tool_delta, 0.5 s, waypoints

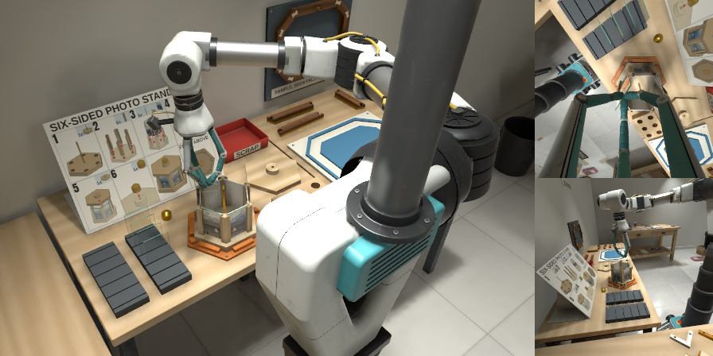R -123 727 847, 11 99 -4, 40 -1 92, 0, tips 0 -6 199, 4 3 199, -4 3 199. Camera 937, 2 64 77, 100 -3 0

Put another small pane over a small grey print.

R503501510500500500518t500518493i483485491m517485491
